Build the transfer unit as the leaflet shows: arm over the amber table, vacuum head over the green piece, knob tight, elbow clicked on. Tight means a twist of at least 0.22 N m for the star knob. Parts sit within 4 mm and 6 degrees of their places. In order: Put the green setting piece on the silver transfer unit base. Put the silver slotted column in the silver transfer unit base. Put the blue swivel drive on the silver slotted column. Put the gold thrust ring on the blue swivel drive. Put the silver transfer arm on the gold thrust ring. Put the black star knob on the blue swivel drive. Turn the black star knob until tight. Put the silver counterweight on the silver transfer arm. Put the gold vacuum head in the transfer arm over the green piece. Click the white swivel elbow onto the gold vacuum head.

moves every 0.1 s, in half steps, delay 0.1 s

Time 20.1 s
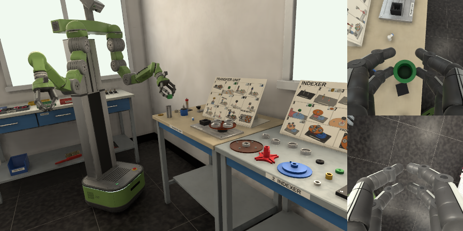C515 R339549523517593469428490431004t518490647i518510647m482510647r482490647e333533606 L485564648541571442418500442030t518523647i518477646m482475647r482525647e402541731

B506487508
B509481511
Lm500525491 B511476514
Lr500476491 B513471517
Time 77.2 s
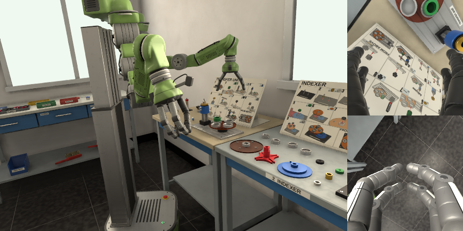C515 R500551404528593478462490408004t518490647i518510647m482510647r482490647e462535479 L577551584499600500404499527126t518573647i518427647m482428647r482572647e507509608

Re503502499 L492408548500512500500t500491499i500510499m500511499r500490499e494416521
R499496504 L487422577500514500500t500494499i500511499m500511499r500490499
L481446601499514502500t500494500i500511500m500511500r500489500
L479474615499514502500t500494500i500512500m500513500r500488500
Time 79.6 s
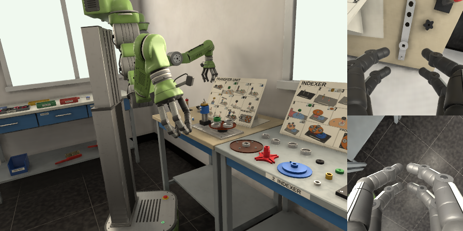C515 R501550405528593478462490408004t518490647i518510647m482510647r482490647e462535479 L562555694499600499436500577050t518533647i518468647m482467646r482533647e496507658

L499618497501514498500
L499616497501514498500
L499610497503514499500
L501588498503510499500
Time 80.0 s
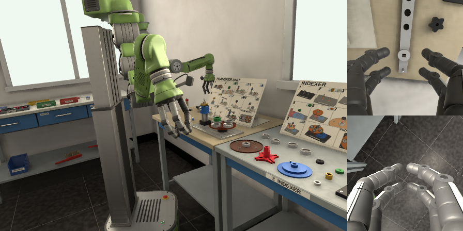C515 R501551405528593478462490408004t518490647i518510647m482510647r482490647e462535479 L562580694499600499444500583050t518533647i518468647m482467646r482533647e495520657

L499562497
L499532497501502496500
hold
hold
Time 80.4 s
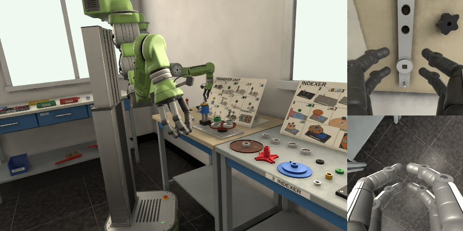C515 R501551405528593478462490408004t518490647i518510647m482510647r482490647e462535479 L562593694499600500448500586050t518533647i518468647m482467646r482533647e495525657

L498500499500500500500
hold
L500500500
L500502500
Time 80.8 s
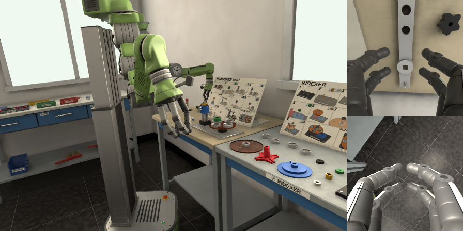C515 R501551405528593478462490408004t518490647i518510647m482510647r482490647e462535479 L562594694500600500449500586050t518533647i518468647m482467646r482533647e495525657

L499522502
L501542503500498500500
L501552503
L499550502
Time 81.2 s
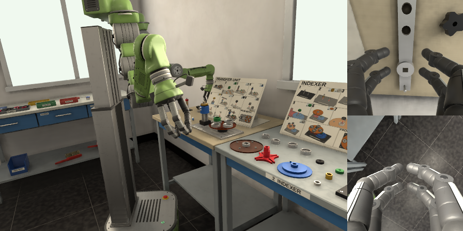C515 R501551405528593478462490408004t518490647i518510647m482510647r482490647e462535479 L562598694500600500448500586050t518533647i518468647m482467646r482533647e496526657

L497540501
L497526501
hold
L497502501
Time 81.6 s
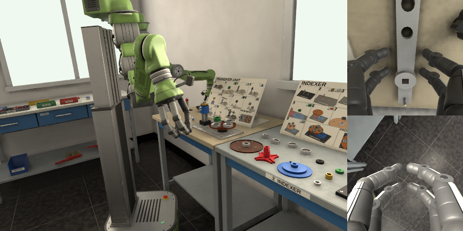C515 R501551405528593478462490408004t518490647i518510647m482510647r482490647e462535479 L562607694499600500448500585050t518533647i518468647m482467646r482533646e497527658

hold
hold
Lt500497500i500503500m500502500r500497500
Lt500492500i500508500m500508500r500492500
Lt500488500i500512500m500512500r500488500
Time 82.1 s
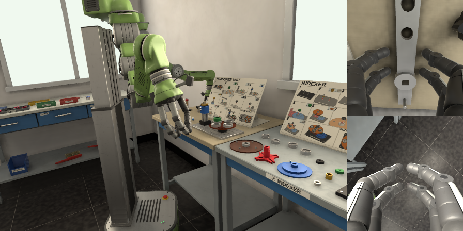C515 R501551405528593478462490408004t518490647i518510647m482510647r482490647e462535479 L562607694500600500448500585049t518533647i518468647m482467646r482532647e497527658

Lt500488500i500512500m500512500r500488500
Lt500496499i500505499m500505499r500495499
Lt500490496i500515495m500515495r500484495
Lt500481492i500528488m500526488r500473488
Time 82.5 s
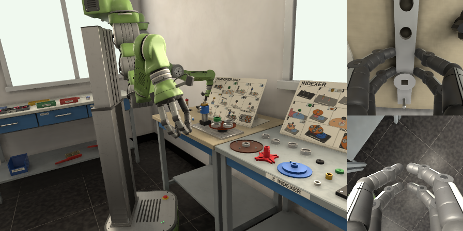C515 R501551405528593478462490408004t518490647i518510647m482510647r482490647e462535479 L562607694500600500448500585027t518522647i518478646m482478646r482522646e497527658

Lt500479491i500530486m500529487r500471486
Li500528487r500472487
L500494500t500481492m500527488r500473488
L500488500t500482492m500526488
L499474502i500527488m500526489r500474488
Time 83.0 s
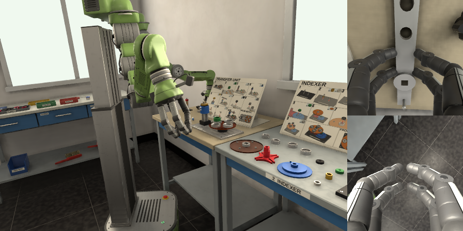C515 R501551405528593478462490408004t518490647i518510647m482510647r482490647e462535479 L562607694500600500448500585024t518520646i518480646m482480645r482520646e497527658

L497460501
L497442501
L498438499e497492497
L497456501
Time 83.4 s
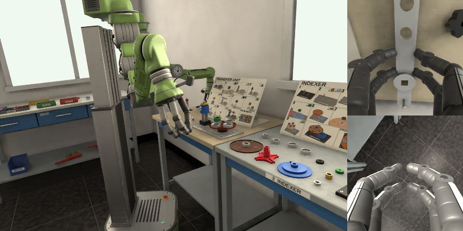C515 R501551405528593478462490408004t518490647i518510647m482510647r482490647e462535479 L562600694500600500448500585024t518520646i518480646m482480645r482520646e496526657

hold
L497496501
hold
L498492499
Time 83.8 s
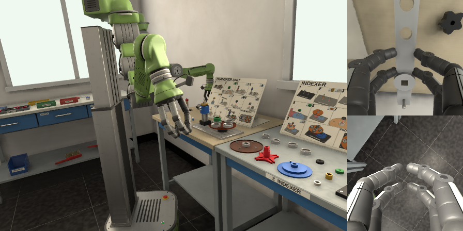C515 R501551405528593478462490408004t518490647i518510647m482510647r482490647e462535479 L562594694500600500448500585024t518520646i518480646m482480645r482520646e495525657

L498468499
L496438499
L488410490500494500500
L477400480500488500500
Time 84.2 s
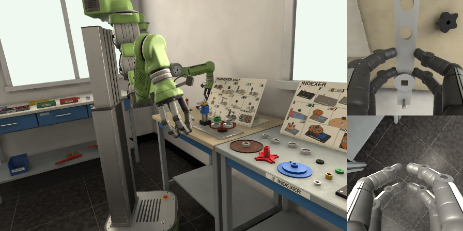C515 R501551405528593478462490408004t518490647i518510647m482510647r482490647e462535479 L562589694500600500448500585024t518520646i518480646m482480645r482520646e495524657

L459406462500476500500
L444422445497468501500
L429448432497462501500
L423466424497462501500
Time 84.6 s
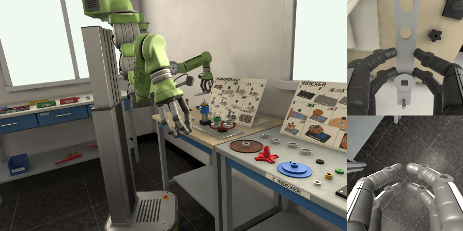C515 R501551405528593478462490408004t518490647i518510647m482510647r482490647e462535479 L553569685501600500433500574024t518520646i518480646m482480645r482520646e483520649

L418480420499462504500
L425482425497464503500e427500452
L450490453497476501500e454504471
L480496483497490501500
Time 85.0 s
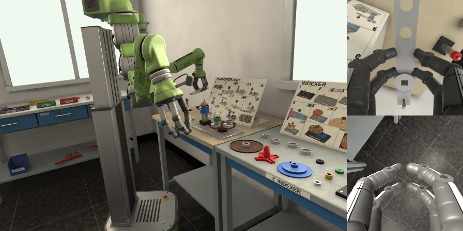C515 R500551405528593478462490408004t518490647i518510647m482510647r482490647e462535479 L538565670501600501417500555024t518520646i518480646m482480645r482520645e468521639

hold
hold
L497500501
hold
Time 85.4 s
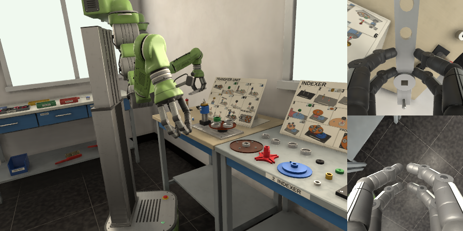C515 R501551405528593478462490408004t518490647i518510647m482510647r482490647e462535479 L537565669500600500415500553024t518520646i518480646m482480645r482520645e469521639

Re500498500 Le502510501
Re500496500 Le508524502
Re499496502 Le511534505
Re499496502 Le511534505
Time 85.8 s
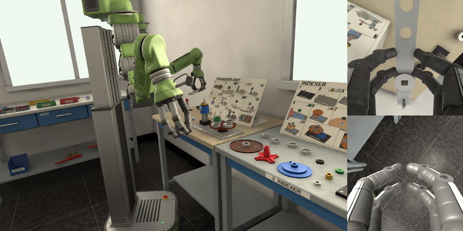C515 R500551405528593478462490408004t518490647i518510647m482510647r482490647e462535479 L537565669500600500415500553024t518520646i518480646m482480645r482520645e469525640

Re499496502 Le511532505
hold
Re500498500 Le508514502
hold
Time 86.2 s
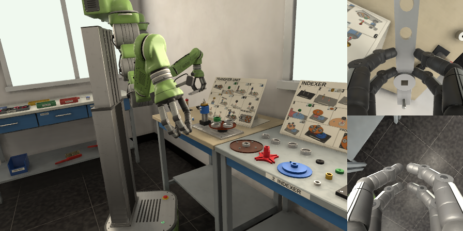C515 R501551405528593478462490408004t518490647i518510647m482510647r482490647e462534479 L537565669500600500415500553024t518520646i518480646m482480645r482520645e471529640

hold
R497498501
hold
L499490497
L498468485
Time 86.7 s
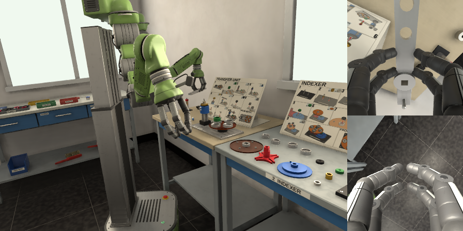C515 R501551405528593478462490408004t518490647i518510647m482510647r482490647e462534479 L537565669500600500415500553024t518520646i518480646m482480645r482520645e471530640

L501456463500494500500
L503460436500480500500
L504474413500470500500
L504486405500464500500
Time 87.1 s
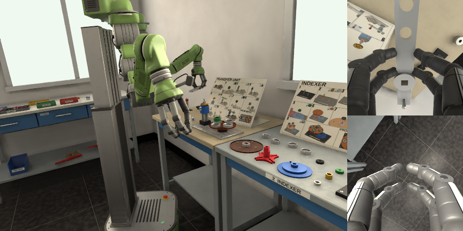C515 R501551405528593478462490408004t518490647i518510647m482510647r482490647e462534479 L537558662500600500413500548024t518520646i518480646m482480645r482520645e470524638

L507494404499464502500
L507498404497464501500
Re500498500 L507500404498464499500e498498479
L504500405498462499500e500506479
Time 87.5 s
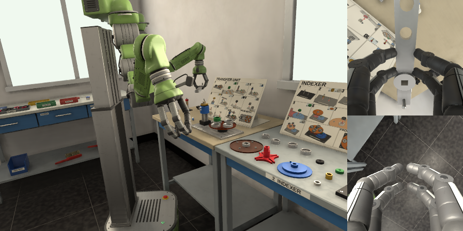C515 R501551405528593478462490408004t518490647i518510647m482510647r482490647e462534479 L539557641499600501403499525024t518520646i518480646m482480645r482520645e467519632

L507498404498462499500e505502478
L505498403498464499500e511500478
L505498403498464499500e511496476
L507498404498464499500e516496476
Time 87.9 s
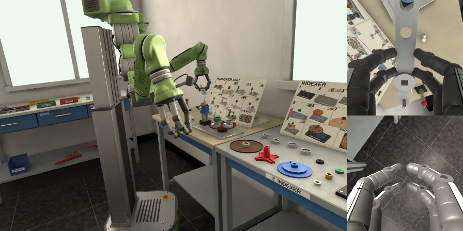C515 R501551405528593478462490408004t518490647i518510647m482510647r482490647e462534480 L540557621500600501400500499024t518520646i518480646m482480645r482520645e467520627

L507496404498462499500e521494473
L507500404498462499500e521496471
L506500408498464499500
L504504411498466499500
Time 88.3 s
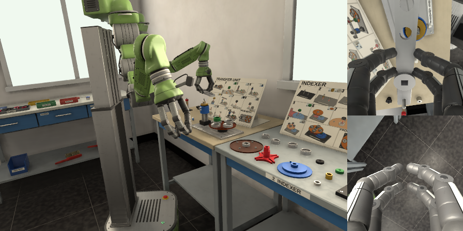C515 R501551405528593478462490408004t518490647i518510647m482510647r482490647e462534480 L541557601500600501404500472024t518520646i518480646m482480645r482520645e471519622

L505508424498472499500
L502516446499482497500
L500516473
L499508491
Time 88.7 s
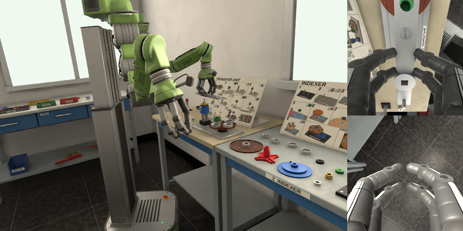C515 R501551405528593478462490408004t518490647i518510647m482510647r482490647e462534480 L542560584500600501412500453024t518520646i518480646m482480645r482520645e475518616

L499500502498500499500
hold
hold
L497496501
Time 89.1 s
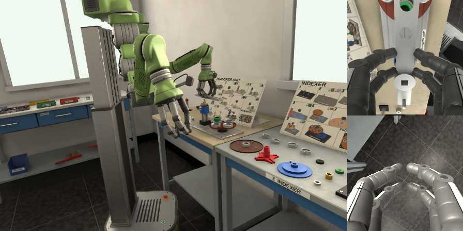C515 R501551405528593478462490408004t518490647i518510647m482510647r482490647e462534480 L542561584500600500412500453024t518520646i518480646m482480645r482520645e475518616

L497498501
L497504501
L499510504
L499512504
L499510504
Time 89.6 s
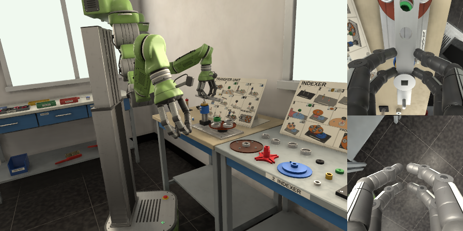C515 R501551405528593478462490408004t518490647i518510647m482510647r482490647e462534480 L542562583500600500412500453024t518520646i518480646m482480645r482520645e475519616

L497516501
L497522501
Re501498498 L497526503e498524499
L497522503
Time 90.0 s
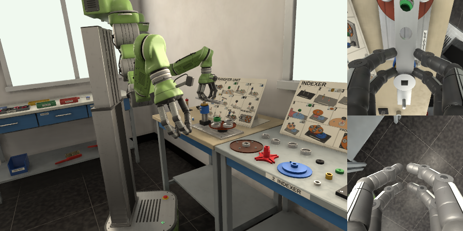C515 R501551405528593478462490408004t518490647i518510647m482510647r482490647e462534480 L542566584500600500412500453024t518520646i518480646m482480645r482520645e474521616

L497520501
L497516501
hold
hold
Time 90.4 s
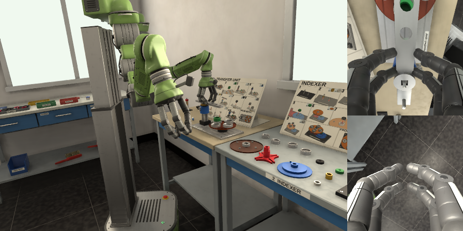C515 R501551405528593478462490408004t518490647i518510647m482510647r482490647e462534480 L542571584500600500412500453024t518520646i518480646m482480645r482520645e474524616

L497500501
hold
Lt500486495i500522491m500521492r500479492
Lt500495498i500509497m500508497r500492497
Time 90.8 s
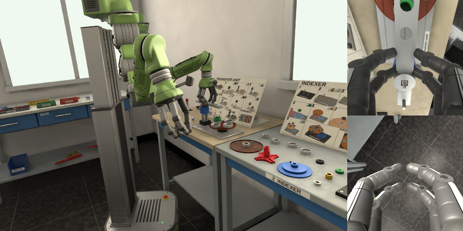C515 R501551405528593478462490408004t518490647i518510647m482510647r482490647e462534480 L542571584500600500412500453024t518520646i518480646m482480645r482520645e474525616

Lt500501500i500499500m500499500r500501500
Lt500501500r500501500
Lt500501500i500499500m500499500r500501500
Lt500502500i500498500m500498500r500502500
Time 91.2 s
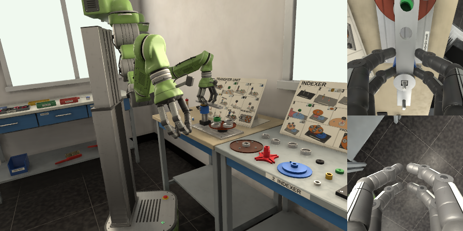C515 R501551405528593478462490408004t518490647i518510647m482510647r482490647e462534480 L542571584500600500412500453029t518522646i518478646m482478646r482522646e474525616

Lt500505500i500495500m500495500r500505500
Lt500508500i500492500m500492500r500508500
Lm500493501r500507501
hold
hold
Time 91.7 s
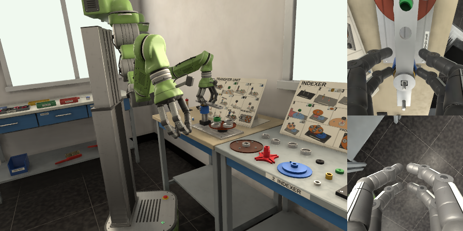C515 R501551405528593478462490408004t518490647i518510647m482510647r482490647e462534480 L542571584500600500412500453043t518530646i518471646m482471646r482529646e474525616

hold
L498470506t500500501
L497442516500498500500
L497430545500490500500
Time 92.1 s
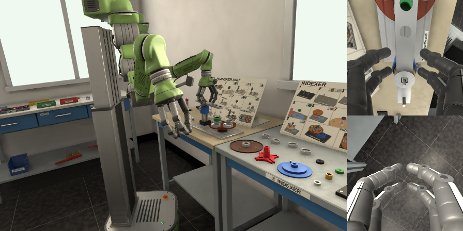C515 R501551405528593478462490408004t518490647i518510647m482510647r482490647e462534480 L542567584500600500412500453045t518531647i518469646m482469647r482530647e474524616

L493442577502482501500e489474524
L492468602502478501500e484494531
L490494612502476501500e479506533
L489512616501476503500e479512533
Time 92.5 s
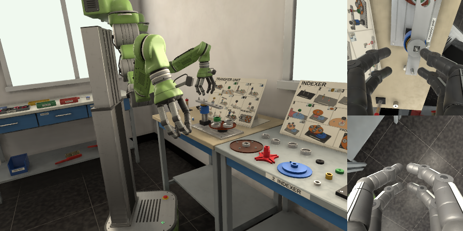C515 R500551405528593478462490408004t518490647i518510647m482510647r482490647e462534480 L542558600500600500418500443045t518531647i518469646m482469647r482530647e472519621

L491518617501478503500e482514530
Re501500498 L491520617502478501500e485518527
Re500496500 L491520617502476501500e488518526
L490518614502476501500e493514523
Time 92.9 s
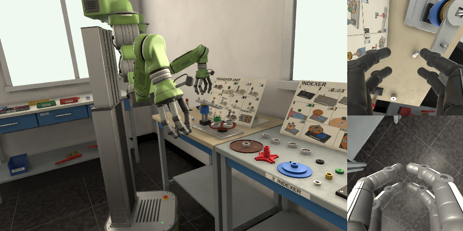C515 R501551405528593478462490408004t518490647i518510647m482510647r482490647e462534479 L541561623500600500429500430045t518531647i518469646m482469647r482530647e468522627

L490520614502478501500
L489520616504478501500
L491520617504478501500
L492518615502476501500
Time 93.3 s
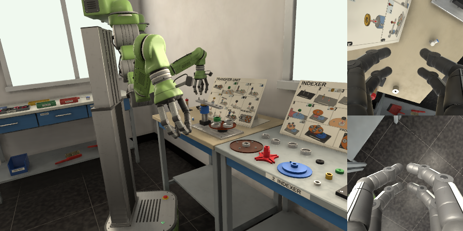C515 R501551405528593478462490408004t518490647i518510647m482510647r482490647e462534480 L539566647499600500441500419045t518531647i518469646m482469647r482530647e467524633

L492518615502476501500
L492518615502478501500
L489520616502478501500
L489520616503478499500
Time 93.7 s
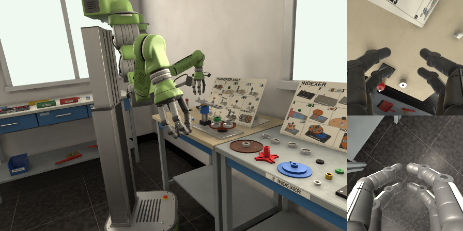C515 R501551405528593478462490408004t518490647i518510647m482510647r482490647e462534480 L538569670498600500455499411045t518531647i518469646m482469647r482530647e471525639

L492522615504478499500
L492530613504476501500
L493542605502476501500
L492562586503478499500
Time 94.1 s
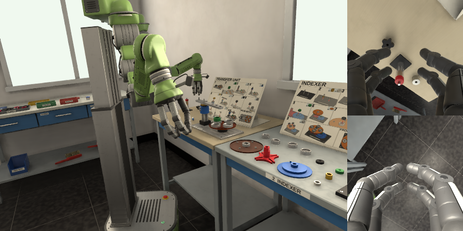C515 R501551405528593478462490408004t518490647i518510647m482510647r482490647e462534480 L537575693496600500470499404045t518530647i518469646m482469647r482530647e476526649

L495576563503480499500
L496572534503486499500
Re500498500 L498554514e501528503
L499530502503498499500
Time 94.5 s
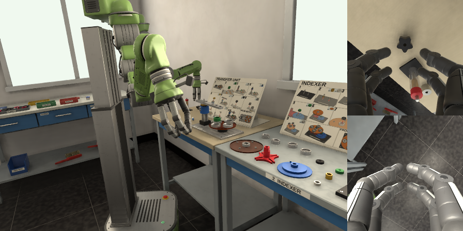C515 R501551405528593478462490408004t518490647i518510647m482510647r482490647e462534480 L536589704496600499482499402045t518530647i518469646m482469647r482530647e479530656

hold
hold
hold
L498522499
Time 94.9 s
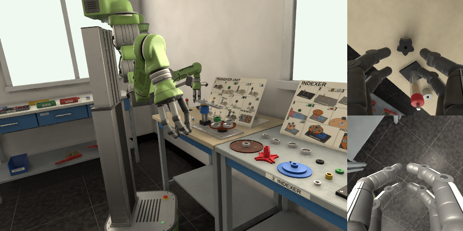C515 R501551405528593478462490408004t518490647i518510647m482510647r482490647e462534480 L536591704497600500483500401045t518530647i518469646m482469647r482530647e479532656

L498544499
L496554499
L498546499
L498536499
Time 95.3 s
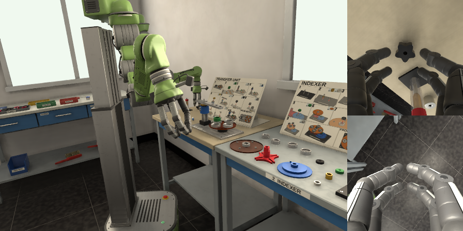C515 R501551405528593478462490408004t518490647i518510647m482510647r482490647e462534480 L536600704496600500483500402045t518530647i518469646m482469647r482530647e479534655

L497524501
L497512501
hold
hold
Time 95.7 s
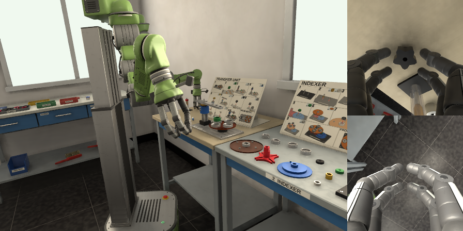C515 R501551405528593478462490408004t518490647i518510647m482510647r482490647e462534480 L536604704497600500483500402045t518530647i518469646m482469647r482530647e478536655

hold
Lt500496500i500502501m500503500r500497500
Lt500491500i500508501m500508500r500491500
Lt500487500i500512500m500512500r500488500
Lt500487500i500513500m500512500r500488500
Lt500494500i500508500m500511500r500495500
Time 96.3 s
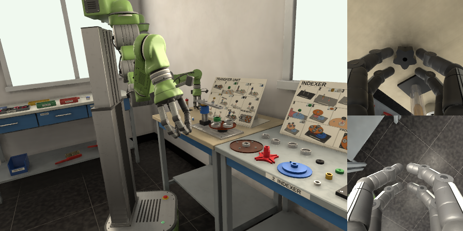C515 R501551405528593478462490408004t518490647i518510647m482510647r482490647e462534480 L536604704497600500483500402026t518520647i518478647m482478647r482521647e478536655

Lt500499500i500500499m500505500r500495500
Lt500493497i500509497m500505498r500494498
L500496500t500484494i500521492m500515493r500482493
L499490502t500478490i500531486m500524487r500475487
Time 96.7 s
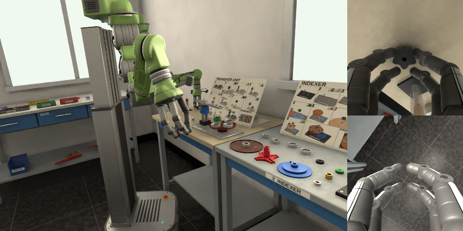C515 R501551405528593478462490408004t518490647i518510647m482510647r482490647e462534480 L536604704497600500483500402023t518518647i518479647m482486646r482515646e478536655

L499476502t500480491i500529487m500518490r500481490
L497462501t500482492i500526489m500511495r500489495
L498446499t500484493i500524490m500509496r500491496
L498442499t500485494i500523491m500507497r500492497
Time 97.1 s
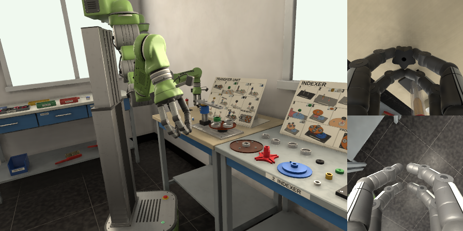C515 R501551405528593478462490408004t518490647i518510647m482510647r482490647e462534480 L536600704497600501483500402020t518516647i518480647m482494642r482505642e478535655

L499458502500500500500i500522492r500493497
L497484501t500486494i500521492m500506497r500494497
hold
Lt500487495i500520493m500505498
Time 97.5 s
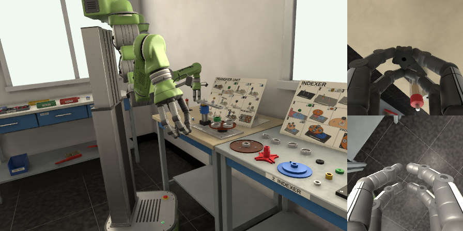C515 R501551405528593478462490408004t518490647i518510647m482510647r482490647e462534480 L536592703497600501483500402020t518516647i518480647m482494642r482506643e478532655

Lr500495498
hold
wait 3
L499474502
L499446502
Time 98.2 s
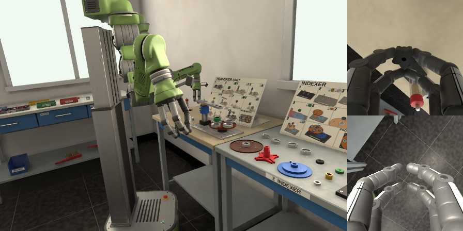C515 R501551405528593478462490408004t518490647i518510647m482510647r482490647e462534480 L536592703497600501483500402020t518516647i518480647m482494643r482506643e478531655

L497422501t500488495i500519493m500504498r500496498
L498418499e507470504
L497430501e508472507
L499450502e507478504
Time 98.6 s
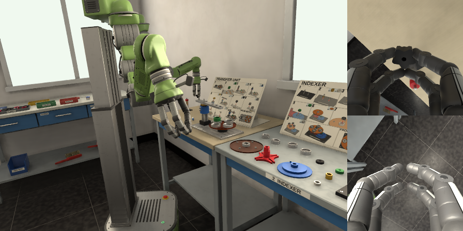C515 R501551405528593478462490408004t518490647i518510647m482510647r482490647e462534480 L536578704497600501483501402020t518516647i518480647m482494643r482506643e478527655

L497474501
hold
hold
hold
